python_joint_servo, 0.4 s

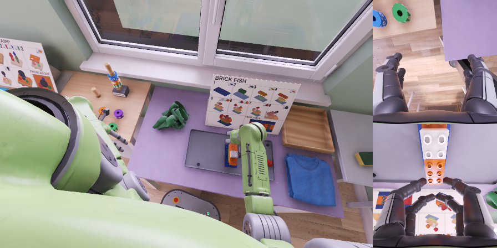R joints -15 -24 49 66 25 -86 -65, 490 -88 95, 31 9 -95, -26 97 0, 31, tips 18 -23 147, 18 24 147, -18 9 143, -18 -7 143. L joints 58 -48 76 76 48 -131 80, 234 445 197, 0 0 -100, 0 -100 0, 126, tips 18 74 147, 18 -74 147, -18 -74 147, -18 74 147. Torso joints 827. Base. Camera 92 23 895, 43 16 -89, 35 -94 0
right.servo_j([-0.257, -0.418, 0.859, 1.151, 0.442, -1.498, -1.142])
right.gripper.move(0.031)
right.move_thumb(0.018, -0.023, 0.147)
right.move_index(0.018, 0.024, 0.147)
right.move_middle(-0.018, 0.009, 0.143)
right.move_ring(-0.018, -0.007, 0.143)
left.servo_j([1.016, -0.836, 1.325, 1.327, 0.834, -2.290, 1.389])
left.gripper.move(0.126)
left.move_thumb(0.018, 0.074, 0.147)
left.move_index(0.018, -0.074, 0.147)
left.move_middle(-0.018, -0.074, 0.147)
left.move_ring(-0.018, 0.074, 0.147)
torso.move(0.827)
base.move(0.000, 0.000, 0.000)

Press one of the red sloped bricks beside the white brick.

right.servo_j([-0.270, -0.460, 0.926, 1.180, 0.417, -1.578, -0.934])
right.gripper.move(0.039)
right.move_thumb(0.018, -0.028, 0.147)
right.move_index(0.018, 0.028, 0.146)
right.move_middle(-0.018, 0.026, 0.146)
right.move_ring(-0.018, -0.025, 0.146)
